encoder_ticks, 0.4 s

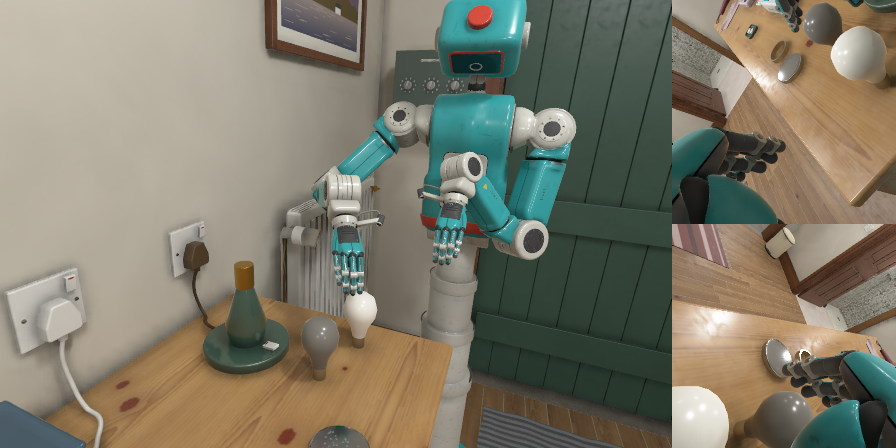R joints 32 39 -31 103 46 -63 3, 392 -128 136, 9 5 -99, 85 51 10, 63, tips 10 -8 81, 14 69 82, 3 70 83, -8 70 80, -19 68 68. L joints 15 -1 -50 133 -22 -115 37, 254 -8 162, 0 0 -100, -100 0 0, 63, tips 10 8 81, 14 -69 82, 3 -70 83, -8 -70 80, -19 -69 68. Torso joints 420. Camera 949 75 420, -88 -37 -30, -40 92 3
2416,2490,1693,3220,2575,1326,2081,63,10,-8,81,14,69,82,3,70,83,-8,70,80,-19,68,68,2219,2038,1475,3563,1798,737,2474,63,10,8,81,14,-69,82,3,-70,83,-8,-70,80,-19,-69,68,420

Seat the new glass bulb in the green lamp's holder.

2369,2529,1697,3301,2604,1329,2068,63,10,-8,81,14,70,82,3,69,83,-8,70,80,-19,69,68,2220,2038,1477,3562,1799,737,2474,63,10,8,81,14,-69,82,3,-70,83,-8,-70,80,-19,-69,68,420
